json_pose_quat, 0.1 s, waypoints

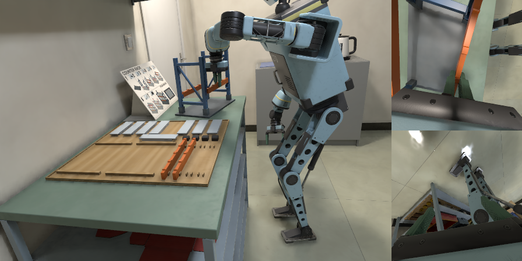R 27 -333 454, 17 53 -83, -76 60 23, 110. L 425 -2 984, 0 -1 -100, -88 47 0, 10. Base. Camera 510 1402 1271, 4 -93 -36, -99 0 -10
{"right": {"position": [0.027, -0.333, 0.454], "rotation": [0.193, -0.389, 0.874, 0.219], "gripper": 0.110}, "left": {"position": [0.425, -0.002, 0.984], "rotation": [0.004, 0.513, -0.858, 0.002], "gripper": 0.010}, "base": [0.000, 0.000, 0.000]}

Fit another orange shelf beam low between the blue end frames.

{"right": {"position": [0.027, -0.333, 0.453], "rotation": [0.194, -0.389, 0.874, 0.219]}, "left": {"position": [0.429, -0.004, 0.985], "rotation": [0.004, 0.499, -0.867, 0.003], "gripper": 0.000}, "base": [0.001, 0.000, 0.001]}
